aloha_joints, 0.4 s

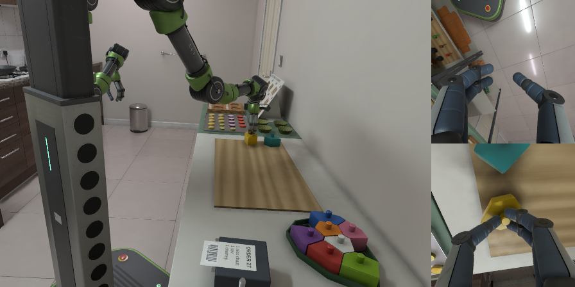R joints 4 31 63 24 -69 133, 686 -226 918, -8 -7 -99, -76 -64 11, 5, tips 0 -11 145, 12 10 147, -12 12 146. L joints 28 -6 128 -34 -107 -122, 348 414 1012, 2 -10 -99, -18 98 -10, 31, tips 0 25 145, 12 -24 146, -12 -24 146. Torso joints 725. Base. Camera -536 -914 1353, 75 56 -35, 61 -79 6
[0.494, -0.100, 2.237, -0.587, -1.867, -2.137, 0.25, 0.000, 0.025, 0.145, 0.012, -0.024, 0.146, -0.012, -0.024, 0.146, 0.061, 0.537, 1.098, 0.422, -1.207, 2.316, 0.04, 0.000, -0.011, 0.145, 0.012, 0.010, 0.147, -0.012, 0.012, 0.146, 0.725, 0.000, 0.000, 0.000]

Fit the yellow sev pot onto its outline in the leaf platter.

[0.494, -0.102, 2.239, -0.587, -1.867, -2.137, 0.25, 0.000, 0.025, 0.145, 0.012, -0.024, 0.146, -0.012, -0.024, 0.146, 0.154, 0.419, 1.490, 0.405, -1.467, 2.414, 0.00, 0.000, -0.004, 0.142, 0.012, 0.004, 0.144, -0.012, 0.007, 0.144, 0.725, 0.000, 0.000, 0.000]
